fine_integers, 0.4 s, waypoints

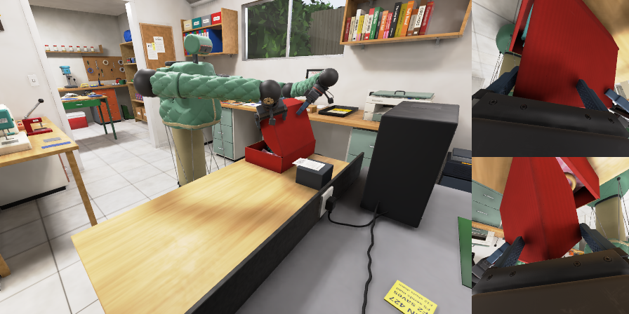R 859 -206 227, -35 61 -71, -66 -70 -28, 110. L 879 27 234, -47 -35 -81, 38 -91 17, 110. Base. Camera 1409 -1026 468, -63 67 -39, 73 68 -2
85888,-20610,22669,-23809,7936,7711,11000,87925,2667,23409,27110,4692,-7878,11000,0,0,0

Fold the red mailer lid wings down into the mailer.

85789,-20652,22655,-23912,7788,7790,10995,88139,2051,23514,27584,4228,-7776,11000,-23,1,0
